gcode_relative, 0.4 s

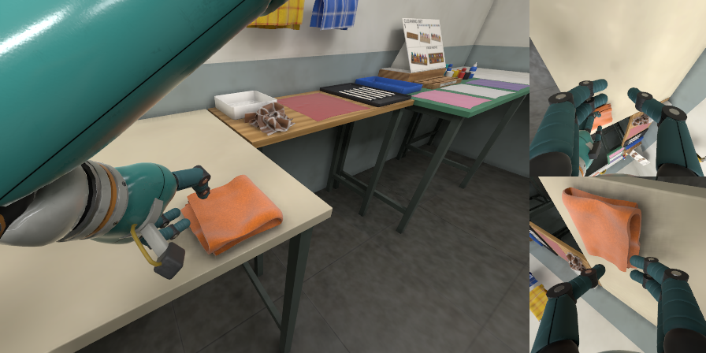R 445 -73 845, 52 -50 -69, -1 80 -60, 34, tips 0 -26 146, 12 25 147, -12 25 147. L 468 160 933, 46 -30 -84, 88 1 48, 28, tips 0 23 145, 12 -22 147, -12 -22 146. Base. Head -31 34. Camera 184 -45 1060, 70 -43 -56, -52 -85 0

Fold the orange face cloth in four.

T1 G91 G1 X-1.3 Y13.8 Z38.6 A10.1 B0.1 C0.1 S38.2
T1 M100 (thumb) 0.0 -1.7 0.0
T1 M100 (index) 0.0 1.8 0.1
T1 M100 (middle) 0.0 1.8 0.1
T2 G91 G1 X0.0 Y0.0 Z0.0 A0.0 B0.0 C0.0 S27.9
